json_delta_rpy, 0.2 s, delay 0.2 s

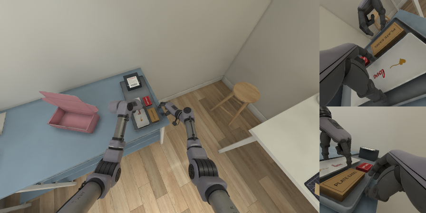R 630 57 27, 10 65 -75, 73 47 50, 29, tips 14 24 124, 22 68 125, 5 68 125, -11 40 66, -27 38 59. L 603 216 30, 19 11 -97, -60 80 -3, 59, tips 15 3 125, 25 -98 125, 5 -43 74, -11 -40 67, -27 -38 60. Base. Camera 226 9 794, 49 7 -87, 14 -99 0

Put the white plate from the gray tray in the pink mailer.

{"right": {"grip": 0.28}, "left": {"position": {"x": -0.2, "y": -0.4, "z": -3.7}, "thumb": {"thumb_x": -0.3, "thumb_y": 1.9, "thumb_z": -1.2}}}
